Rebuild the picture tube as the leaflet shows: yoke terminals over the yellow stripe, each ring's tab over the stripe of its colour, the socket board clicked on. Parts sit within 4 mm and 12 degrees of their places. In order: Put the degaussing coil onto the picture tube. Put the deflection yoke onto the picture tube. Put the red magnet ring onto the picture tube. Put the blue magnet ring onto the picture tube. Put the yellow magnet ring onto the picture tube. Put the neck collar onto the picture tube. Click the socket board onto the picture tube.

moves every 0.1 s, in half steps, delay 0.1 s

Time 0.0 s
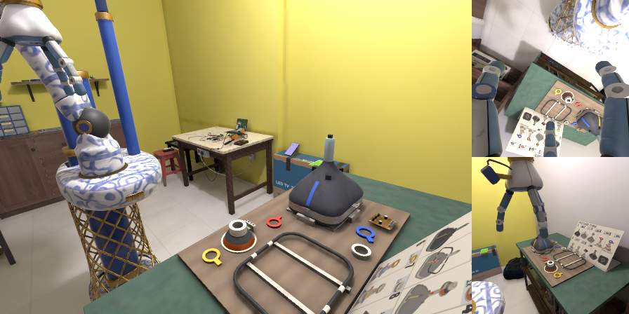C519 R402500370500600500573501568142t500418647i571541647m429541647e346448428

hold
R500506500
R500520500e500518500
R500534500e500536500
R500538500e502546499
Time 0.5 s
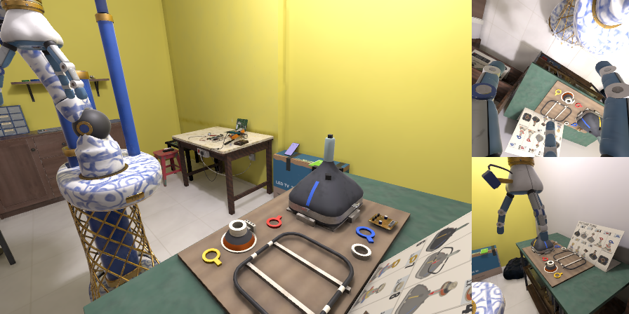C519 R402503370500600500573501568142t500418647i571541647m429541647e346449428

R500532500e500538500
R500518500e500520500
hold
hold
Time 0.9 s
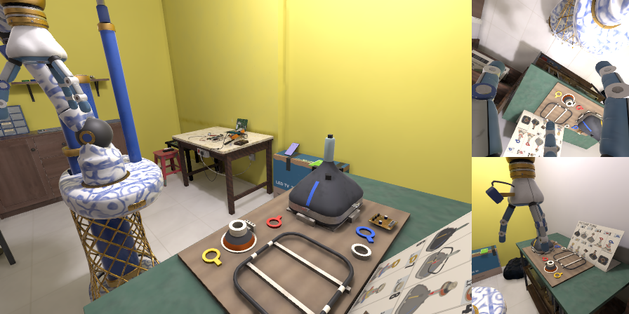C519 R402508370500600500573501568142t500418647i571541647m429541647e346457428

hold
hold
B501501501
B503505504
B507511508
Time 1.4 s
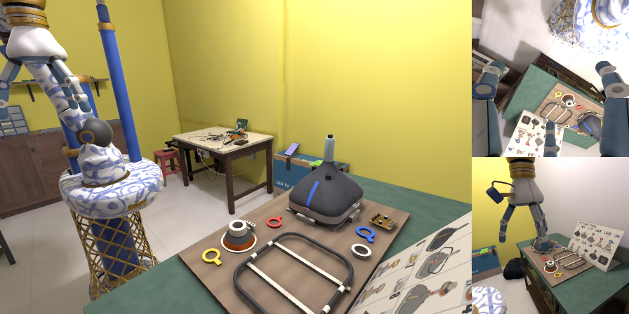C519 R403508371500600500573500569142t500418647i571541647m429541647e347456428

B512518514
B517525519
B520532524
B524538529
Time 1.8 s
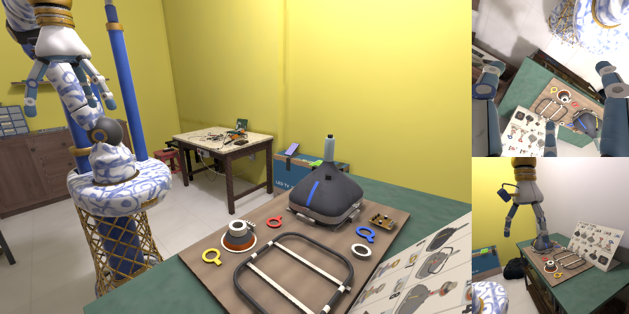C519 R419508375500600500569500572142t500418647i571541647m429541647e359457429

B527544533
B530549537
B533553540
B535557543
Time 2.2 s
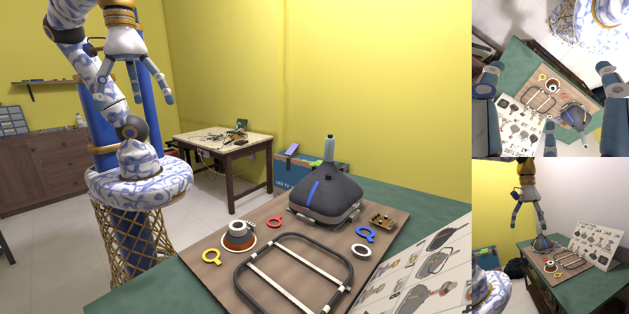C519 R449508387500600500561501579142t500418647i571541647m429541647e384456434

B536560544
B537562546
B539563547
B539563548
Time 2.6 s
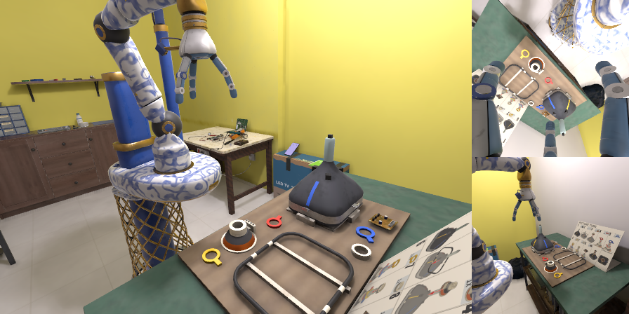C519 R481508403500600500552501586142t500418647i571541647m429541647e407456441

B538563547
B537562546
B536559544
B535556543
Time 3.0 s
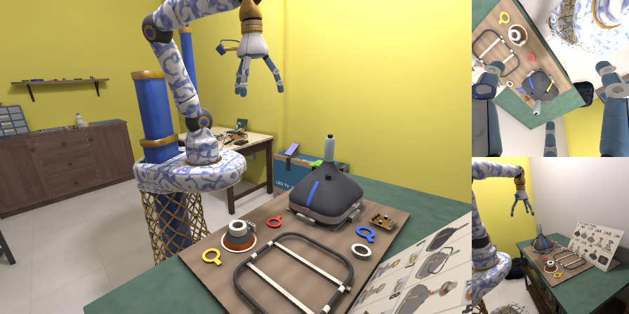C519 R520508429500600499538501592142t500418647i571541647m429541647e445456458

B533553540
B530549536
B527543532
B523537528
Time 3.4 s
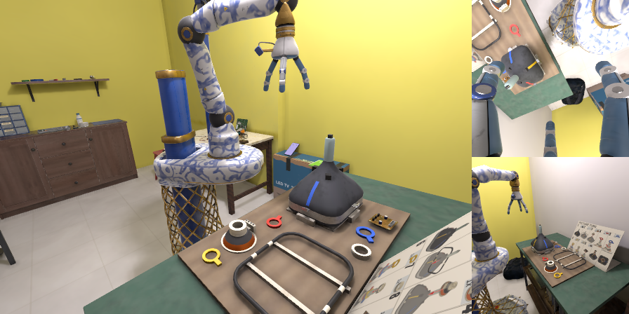C519 R545508452500600499528501596142t500418647i571541647m429541647e467456471

B520531524
B516525519
B511517513
B507510508
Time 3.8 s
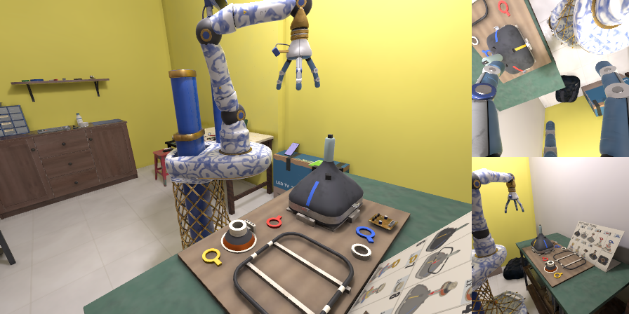C519 R557508464500600499523501597142t500418647i571541647m429541647e478456480

hold
hold
hold
hold
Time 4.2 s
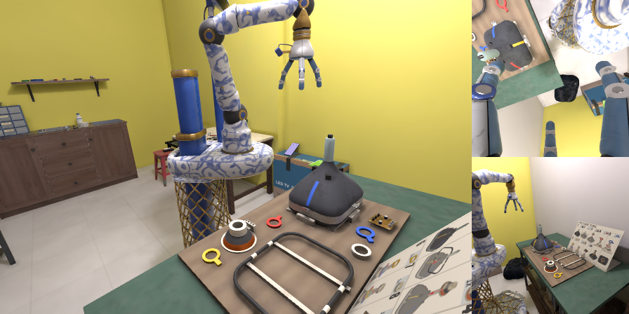C519 R558508465500600499522501598142t500418647i571541647m429541647e479456481

hold
hold
R498504488t500501500i499500500m501500500
R496510474t500507500i494497500m506497500
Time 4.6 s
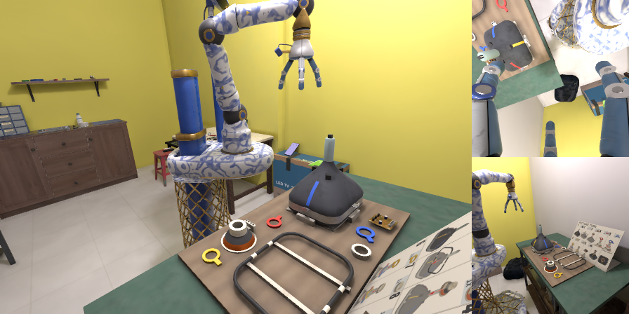C519 R558508464500600499522501598142t500418647i571541647m429541647e479457480

R495516455502502499500t500512500i490494500m510494500
R492522439500504500500t500511500i491494500m509494500
R490528423500506500500t500509499i491495499m509495499
R490532412498508501500t500506500i491495500m509495500
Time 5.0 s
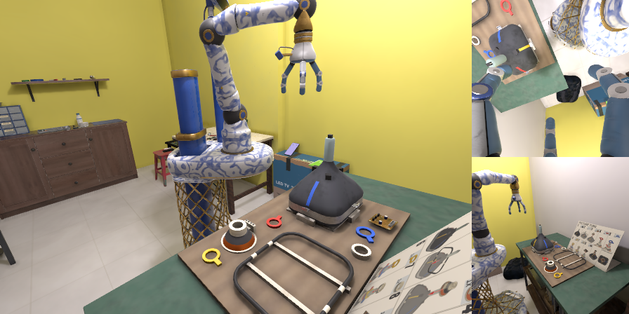C519 R557512455500600500524500597124t500430647i561535647m439535647e480457480

R488534408498512501500t500505500i490495500m510495500e516504481
R488534406497514499500t500505500i490494500m510494500
R487534404497516499500t500507500i490494500m510494500
R489534404497516499500t500508500i490494500m510494500
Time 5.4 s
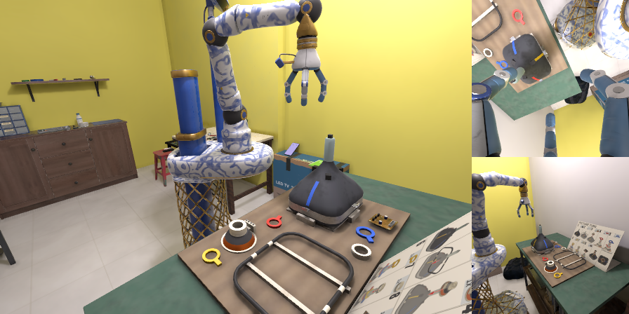C519 R555519435500600501532499595101t500437647i549529647m451529647e483458475

R489536406498516501500t500508500i490494500m510494500
R487536404498518501500t500508500i490494500m510494500
R488536406497518499500t500508500i490494500m510494500
R488538406497518499500t500508500i489494500m511494500
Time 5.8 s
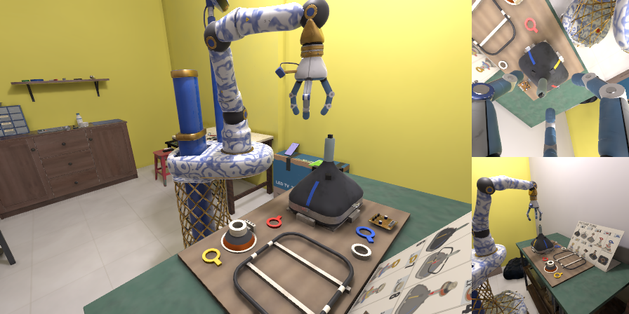C519 R552527413500600501545499589074t500449647i536521647m464521647e486465460

R488540406498518501500t500510500i489494500m511494500
R489542406496518501500t500512500i495497500m505497500
R490542407496516500500t500512500i495497500m505497500e519542450
R489544410497516499500t500512500i497498500m503498500e522544451
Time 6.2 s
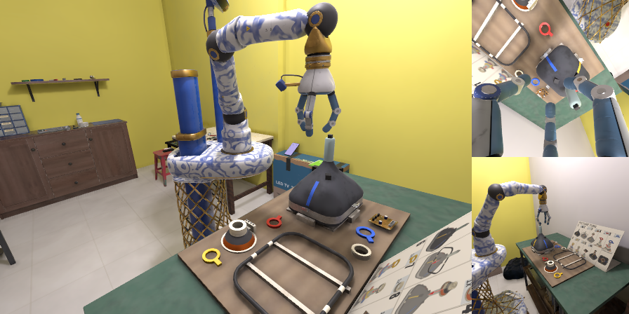C519 R550536394500600501555499583051t500462647i527516647m473516647e490474448

R488550413498518501500t500502499i496498499m504498499
R489556416498518501500t500506498i489494496m511494496
R492564424497516499500t500504500i499500500m501500500
R493572432497516499500t500505500i496497499m504497499
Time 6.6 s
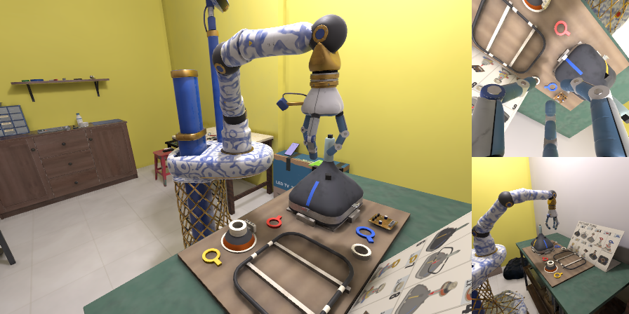C519 R548547376500600501565499576035t500469646i520512645m480512645e494486437

R493582443496516501500t500510497i491495496m509495496
R496590456496516501500t500501500i503502501m497502501
R497596471498514501500t500499501
R499598481497512499500
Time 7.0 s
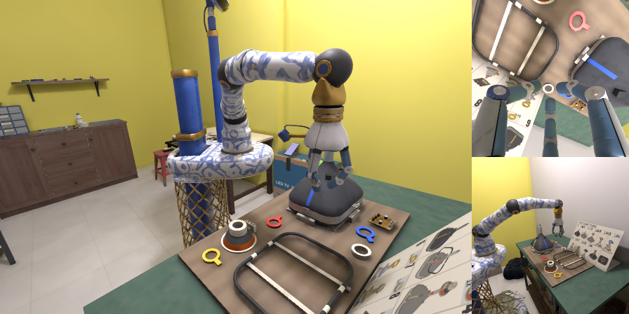C519 R547565367500600501573500569033t500473646i520512645m480512645e497497430

R498592488497508499500i504502501m496502501e499528485
R498576494e499524487
R499556498500502500500
R499536498
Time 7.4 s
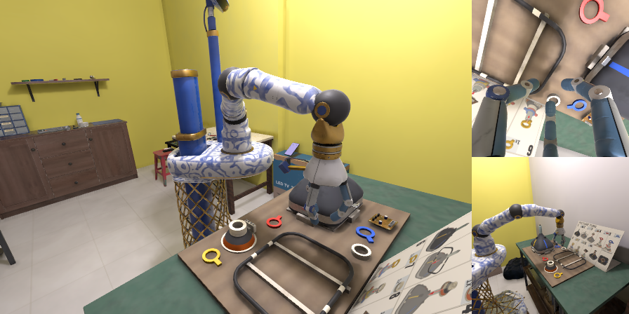C519 R547582365500600500575500566040t500472646i524514646m476514646e497503427

R500516500
hold
hold
hold
hold
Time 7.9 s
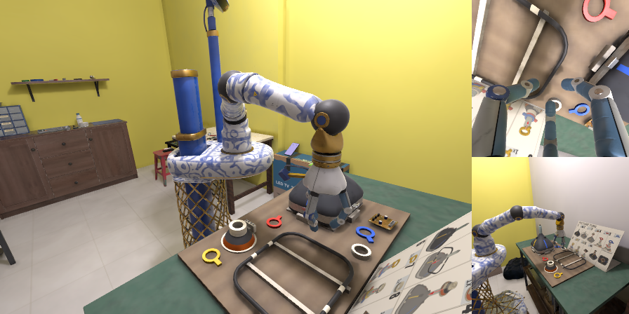C519 R547584365500600500575500566040t500472646i524514646m476514646e497504427

R503514503
R507530506498498501500
R507552506
R504564505500498500500
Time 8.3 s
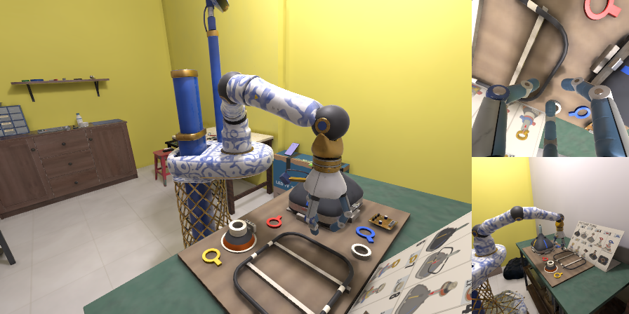C519 R548590366500600500575501566040t500472646i524514646m476514646e497506426

R503564501
R500554500
R500538500
R501522502
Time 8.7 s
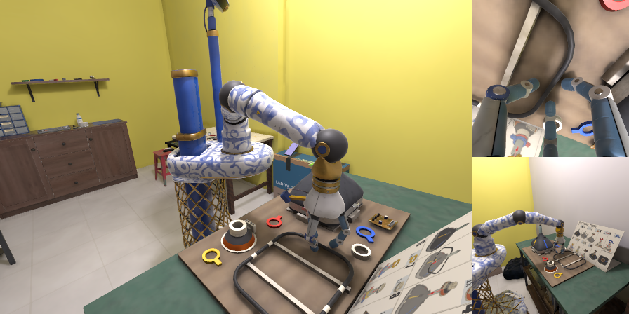C519 R548601366500600500575500567040t500472646i524514646m476514646e497511424

R500510500
hold
R500500500
hold
Rt500507501
Rt500508500
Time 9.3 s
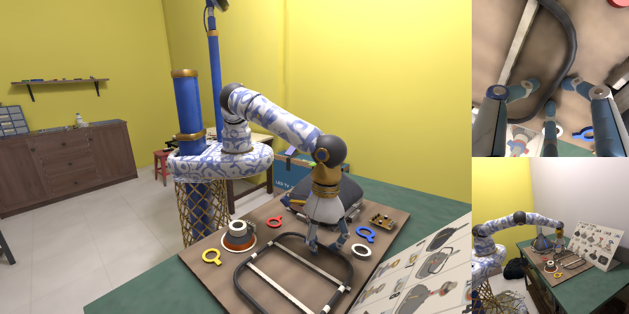C519 R548603366500600500575500567040t500472646i524514646m476514646e497513424

Rt500509499m499500500
Rt500509499
Rt500510498
Rt500510497m498501501
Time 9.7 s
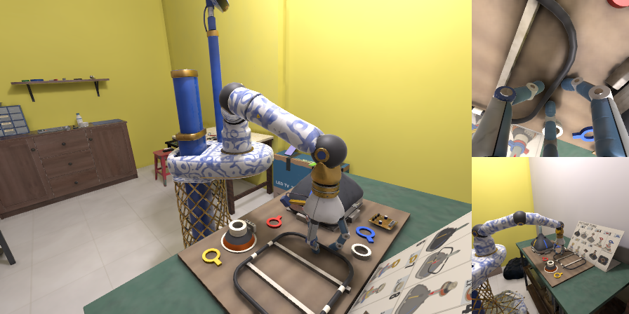C519 R548603366500600500575500567032t500483646i524514646m476514646e497513424

Rt500511496
Rt500511496i501500500m498501502
Rt500510497m497501502
Rt500509498
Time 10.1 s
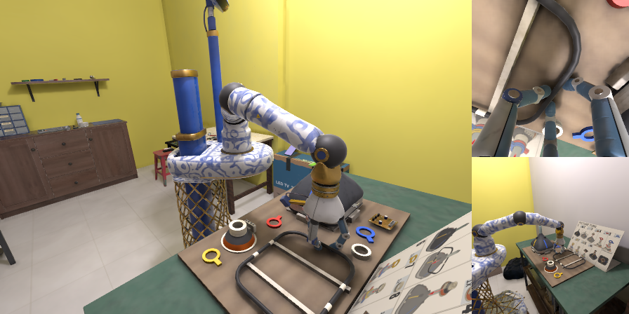C519 R548602366500600500575500567025t500494643i524515647m476514647e497513424

Rt500508498i501498500m496501501
Rt500510496i501496500
Rt500510495i501494500m496499500
R500500500i501492500
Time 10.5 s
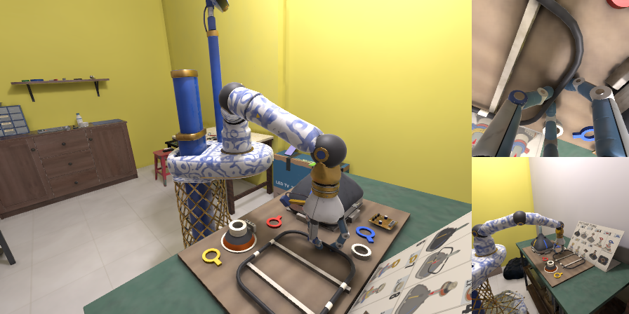C519 R548602366500600500575500567025t500498644i525516647m475516647e497512424

R496494495498500501500i500490499m496496499
R490484491497500503500
R485474489497500503500i499498499m502497499
R485468489496500506500i499497498m503494499
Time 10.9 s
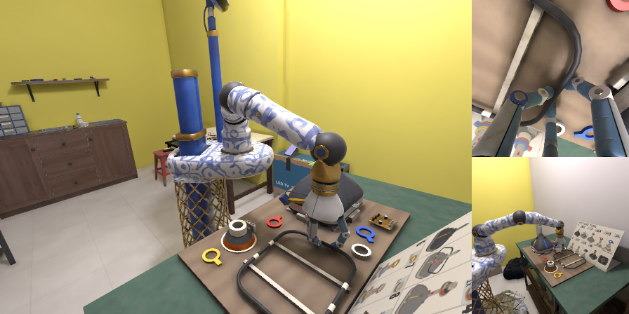C519 R546600365499600498575502567025t500498644i525515647m474517647e497511424

R488462490494500507500m504492500
R490458491493500509500i498494498m502490500
R489446489490500512500i498492498m502489499
R485432489487500516500i498490498m502489498e505466513
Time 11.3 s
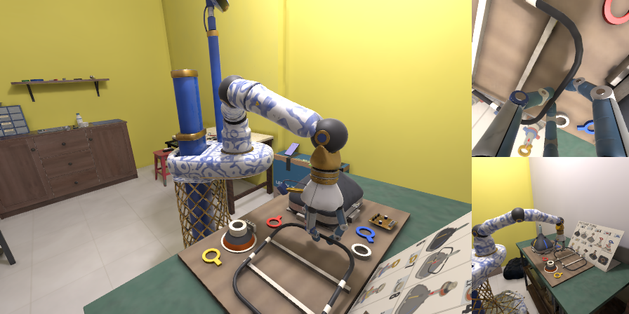C519 R543591362492599493574510566023t500499644i525516646m476515648e498506426

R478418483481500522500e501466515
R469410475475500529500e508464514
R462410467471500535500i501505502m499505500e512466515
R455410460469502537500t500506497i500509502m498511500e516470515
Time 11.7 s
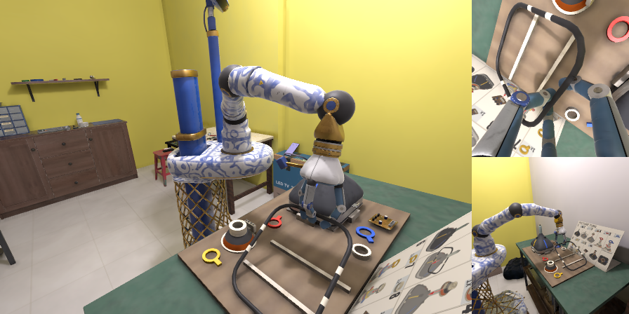C519 R537573357474594476570535563019t500502642i524510645m477509646e498498429

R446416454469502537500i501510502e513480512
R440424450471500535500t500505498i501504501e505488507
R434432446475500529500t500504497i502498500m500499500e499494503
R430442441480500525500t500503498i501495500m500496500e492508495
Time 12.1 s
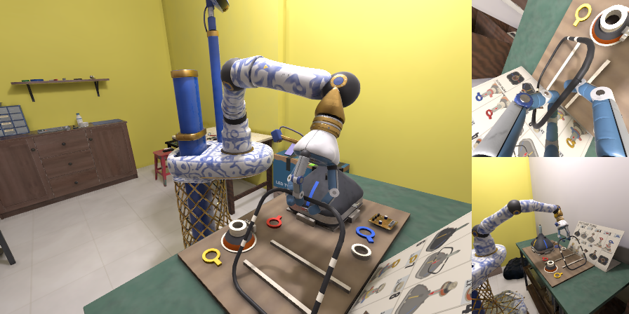C519 R524557345454579459559562552031t500508639i525518647m475519646e499495431

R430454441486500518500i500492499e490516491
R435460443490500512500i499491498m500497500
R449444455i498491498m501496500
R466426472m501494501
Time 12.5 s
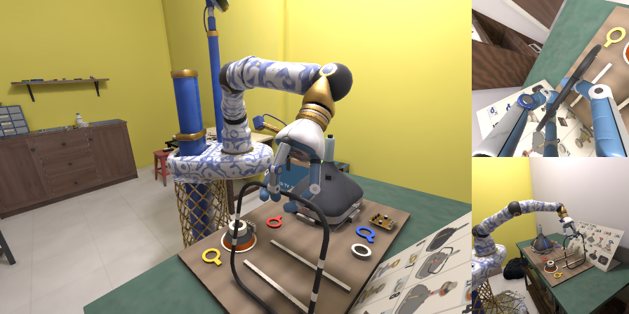C519 R511546334447571453553570548027t500509639i525510646m475516646e498498430

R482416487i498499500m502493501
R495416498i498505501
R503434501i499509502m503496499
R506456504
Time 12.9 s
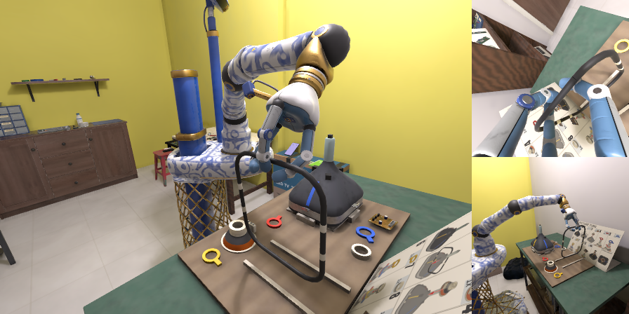C519 R509530332447571453553571547025t500509639i523514647m476511648e501495431

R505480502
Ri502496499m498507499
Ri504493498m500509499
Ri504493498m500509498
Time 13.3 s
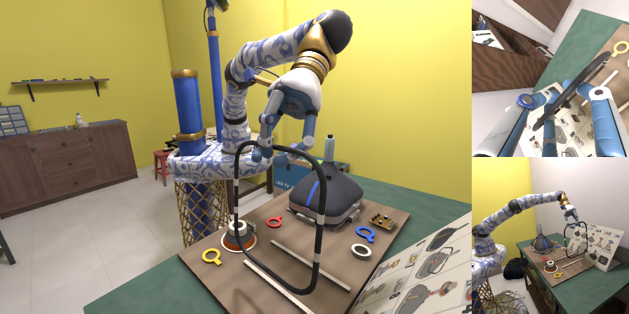C519 R510528332447570453552571547028t500510638i525514647m477515646e502495432

R500498504i504494498m498507499
R502498516i501497499m497501500
R506498532i499501501m496496502
R513498555i495505502m499491502
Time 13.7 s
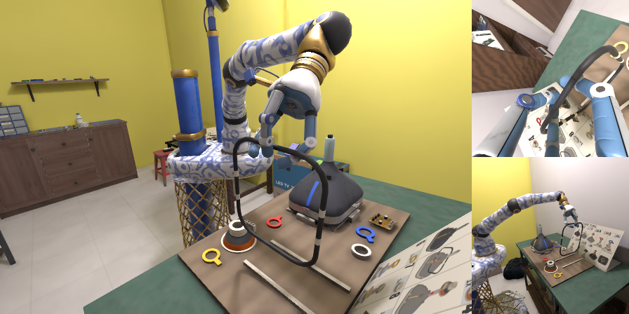C519 R510528335447570452552571547032t500510638i527510645m475520646e499491433

R519498576501502497500i493505501m500490501
R525498593i492505501m501490501
R533500603502502499500i493503500m503491499
R542500604i497500500m504495499
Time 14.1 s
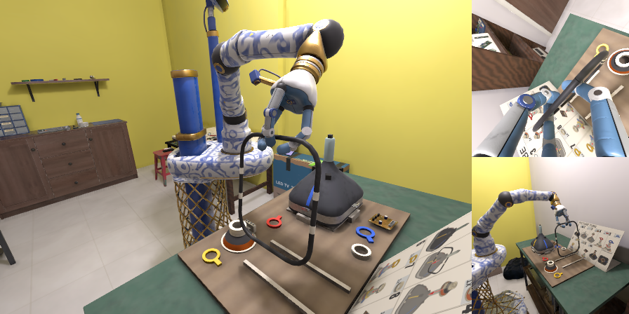C519 R515528354447570452553571546027t500509638i520518647m474509648e492480442

R550500603i503496500m506501498
R557500598
R564500593
R572500588
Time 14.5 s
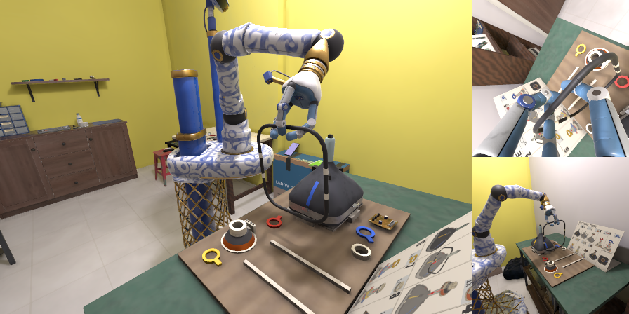C519 R524528372447570452552572546024t500509638i522515647m479511646e492473448

R578502581
R580506574i503499499m495504501e545494506
R577510567i505499498m494506501e548498503
R572510558i507498498m494506501
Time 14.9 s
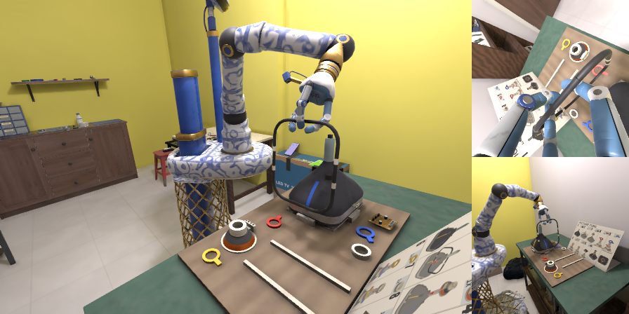C519 R541529390447570453553571546028t500510638i524514646m476514647e501470452

R566510554m493505501
R562508551i503500501m495502501
R561508552i498500502m500498500
R560506550i494501502m505493499e550500513
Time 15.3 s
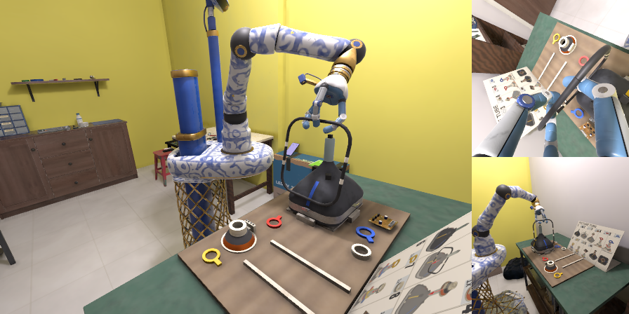C519 R554531401447570453553571547035t500510638i529514646m471518647e511472451

R557506549i493502501m506491498e550498519
R558504551i492502500m507491497
R557506549i492500499m507492497
R557510547i495497498m506496498
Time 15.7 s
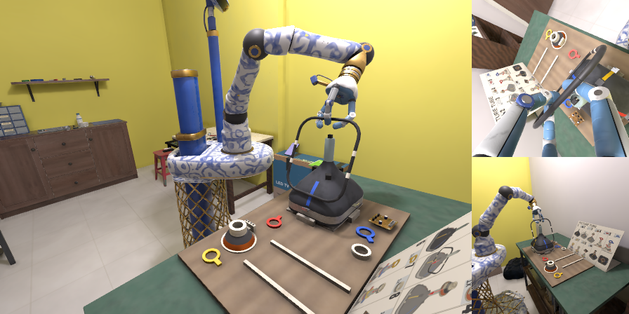C519 R566532412447571453553571547025t500509638i521517647m477510645e521473454

R554516546498500501500i500494498m503501500
R545534540495500504500i506494498m499508502
R538550533492500507500
R534562528491500510500
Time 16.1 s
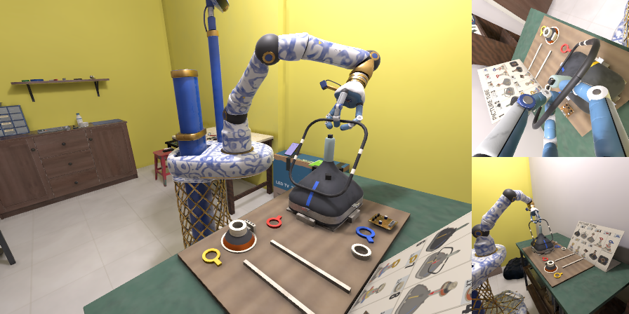C519 R576539420445567451551574544024t500510638i523511645m479515646e531479453

R531566525492500512500i502504502m496500500
R526568522490500512500i500506502
R522568519488500513500i499507502
R520568518488500513500i499505502
